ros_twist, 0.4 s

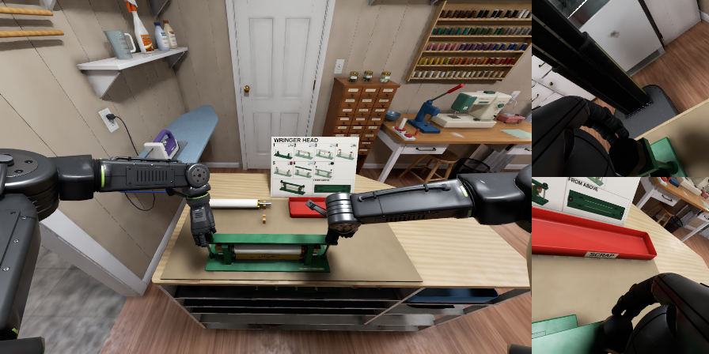R 448 -207 164, -10 13 -99, 65 -74 -17, 40, tips 13 13 104, 20 66 105, 5 66 105, -9 33 56, -18 32 50. L 449 200 165, 15 2 -99, 96 22 15, 40, tips 12 -13 104, 20 -66 106, 5 -66 106, -9 -34 55, -18 -33 50. Base. Camera 140 1 668, 76 1 -65, 1 -100 0

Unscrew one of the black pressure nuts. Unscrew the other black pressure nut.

right_twist: {linear: {x: -0.002, y: -0.004, z: 0.001}, angular: {x: -0.04, y: 0.01, z: -1.73}}
right_gripper: {position: 0.040}
right_thumb: {thumb_x: 0.000, thumb_y: 0.000, thumb_z: 0.000}
right_index: {index_x: 0.000, index_y: 0.000, index_z: 0.000}
right_middle: {middle_x: 0.000, middle_y: 0.000, middle_z: 0.000}
right_ring: {ring_x: 0.000, ring_y: 0.000, ring_z: 0.000}
right_little: {little_x: 0.000, little_y: 0.000, little_z: 0.000}
left_twist: {linear: {x: 0.000, y: 0.001, z: 0.002}, angular: {x: 0.00, y: 0.00, z: -1.26}}
left_gripper: {position: 0.040}
left_thumb: {thumb_x: 0.000, thumb_y: 0.000, thumb_z: 0.000}
left_index: {index_x: 0.000, index_y: 0.000, index_z: 0.000}
left_middle: {middle_x: 0.000, middle_y: 0.000, middle_z: 0.000}
left_ring: {ring_x: 0.000, ring_y: 0.000, ring_z: 0.000}
left_little: {little_x: 0.000, little_y: 0.000, little_z: 0.000}
cmd_vel: {linear: {x: 0.000, y: 0.000}, angular: {z: 0.000}}
